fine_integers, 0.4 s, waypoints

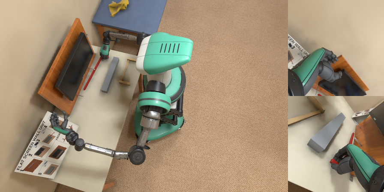R 513 -360 742, 11 -3 -99, 12 99 -1, 10, tips 17 34 124, 19 60 126, 4 59 125, -12 56 121, -27 56 109. L 574 325 1201, 28 -96 4, -96 -27 3, 38, tips 15 -20 124, 21 -73 125, 4 -73 126, -13 -73 122, -27 -75 109. Base. Camera 26 576 2302, 6 -35 -93, -99 -13 -2
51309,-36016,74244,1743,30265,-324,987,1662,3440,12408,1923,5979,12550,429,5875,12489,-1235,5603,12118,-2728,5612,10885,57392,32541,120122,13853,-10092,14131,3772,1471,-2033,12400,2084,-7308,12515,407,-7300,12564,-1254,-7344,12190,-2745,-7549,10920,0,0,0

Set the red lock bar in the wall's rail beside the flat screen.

48285,-41592,74252,1601,30189,-454,0,1755,6310,11118,2014,4087,11753,471,5124,12176,-1208,5380,12042,-2737,5670,10886,57394,32552,120114,13855,-10090,14131,3795,1488,-2041,12402,2083,-7293,12513,410,-7307,12560,-1255,-7369,12202,-2740,-7482,10918,9,1,0
